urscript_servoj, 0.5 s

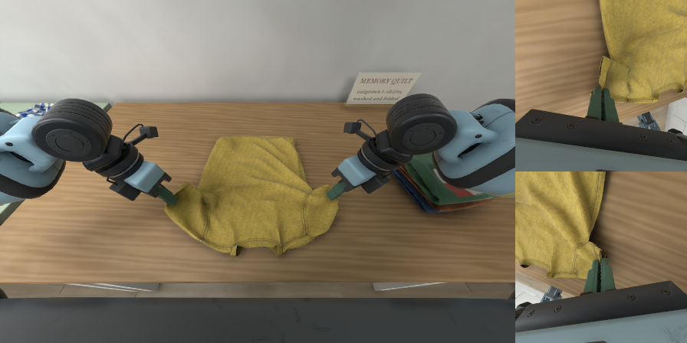R joints 110 55 -75 124 92 -84 40, 429 -186 865, 0 25 -97, 47 -85 -22, 3. L joints 108 60 -73 128 94 -84 41, 412 206 866, -1 -26 -97, -42 -87 24, 3. Torso joints 333. Base. Head 0 52. Camera 213 0 1226, 62 0 -79, 0 -100 0
servoj([1.9191, 0.9668, -1.3165, 2.1690, 1.6128, -1.4665, 0.6939]) # right
rq_move(248) # right
servoj([1.8805, 1.0496, -1.2712, 2.2274, 1.6321, -1.4746, 0.7188]) # left
rq_move(248) # left
set_torso([0.333])
set_base([0.000, 0.000, 0.0000])
set_head([0.0013, 0.9059])

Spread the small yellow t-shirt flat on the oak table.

servoj([1.9064, 1.0093, -1.2996, 2.1756, 1.6350, -1.4463, 0.6556]) # right
rq_move(243) # right
servoj([1.8657, 1.0981, -1.2525, 2.2321, 1.6510, -1.4425, 0.6797]) # left
rq_move(244) # left
set_head([0.0039, 0.9057])
